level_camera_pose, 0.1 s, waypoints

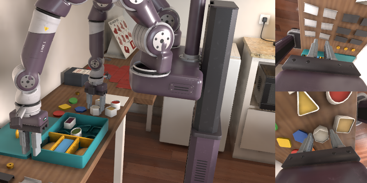R -158 634 1381, 1 100 0, 93 -1 -38, 56. L -279 521 812, 1 100 0, -98 1 21, 24. Base. Camera 669, 2 37 93, 100 -6 0
R461658595501600500593499462056 L430630453501600500402501521024 B500500500

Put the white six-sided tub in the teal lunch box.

R461659595500600500593500462056 L430630453500600500402500520024 B500501500
